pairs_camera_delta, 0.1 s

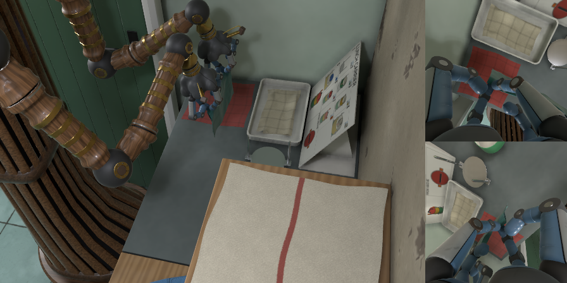R -1 -117 1629, 35 60 72, -81 -20 55, 0, tips 0 0 172, 34 0 132, 0 17 180, -34 0 132. L 52 -264 1754, 36 56 74, 75 29 -59, 0, tips 0 -1 171, 34 0 132, 1 -18 181, -34 0 132. Base. Camera 2155, -6 -66 -75

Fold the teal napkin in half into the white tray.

R: position x=+31 y=-21 z=+14 rotation rx=+0.4 ry=+1.0 rz=-0.3 thumb thumb_x=+0 thumb_y=+2 thumb_z=-1 index index_x=+0 index_y=+0 index_z=+0 middle middle_x=+0 middle_y=-7 middle_z=-3 ring ring_x=+0 ring_y=+0 ring_z=+0 | L: position x=+31 y=-21 z=+14 rotation rx=+2.9 ry=+0.8 rz=-0.3 thumb thumb_x=+0 thumb_y=-1 thumb_z=+0 index index_x=+0 index_y=+0 index_z=+0 middle middle_x=-1 middle_y=+5 middle_z=-2 ring ring_x=+0 ring_y=+0 ring_z=+1 | base forward=+0 left=+0 turn_left=+0.0
